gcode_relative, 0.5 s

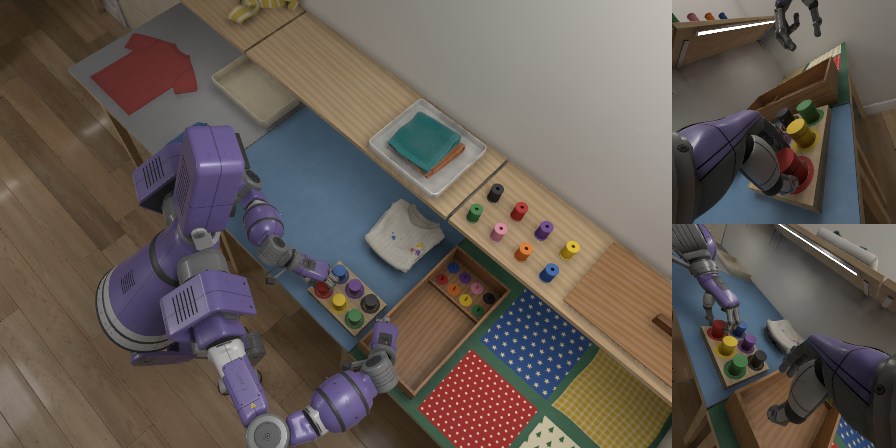R 463 -336 901, 8 11 -99, 54 83 14, 52, tips 15 13 124, 24 80 125, 6 80 126, -10 41 66. L 385 -88 779, 21 -14 -97, -84 48 -25, 35, tips 15 -20 125, 24 -71 125, 6 -70 125, -10 -43 56. Base. Camera 200 -678 2353, 17 44 -88, 94 -34 1

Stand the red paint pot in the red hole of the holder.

T1 G91 G1 X0.0 Y0.0 Z0.0 A0.0 B0.0 C0.0 S52.2
T2 G91 G1 X0.0 Y0.0 Z0.0 A0.0 B0.0 C0.0 S38.4
T2 M100 (thumb) -1.0 13.9 1.9
T2 M100 (index) 0.5 -7.0 0.7
T2 M100 (middle) 0.1 -7.1 1.7
